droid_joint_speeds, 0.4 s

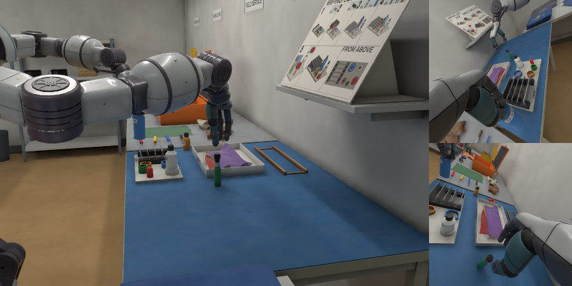R joints 103 29 -69 74 89 -65 -28, 873 -28 164, 0 1 -100, 39 92 1, 49, tips 21 23 153, 30 93 155, 6 93 154. L joints 68 94 -46 125 91 -42 -8, 571 398 187, 8 0 -100, -78 62 -6, 8, tips 22 -44 152, 30 -71 153, 5 -76 155. Torso joints 419. Base. Camera 765 -1241 455, 7 97 -25, 100 -8 -2

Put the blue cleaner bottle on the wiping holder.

[0.00, 0.00, 0.00, 0.00, 0.00, 0.00, 0.00, 0.59, 0.000, 0.000, 0.000, 0.000, 0.000, 0.000, 0.000, 0.000, 0.000, 0.06, -0.14, 0.13, 0.03, -0.12, -0.18, 0.18, 1.00, 0.000, 0.000, 0.000, 0.000, 0.000, 0.000, 0.000, 0.000, 0.000, 0.000, 0.000, 0.000, 0.000]
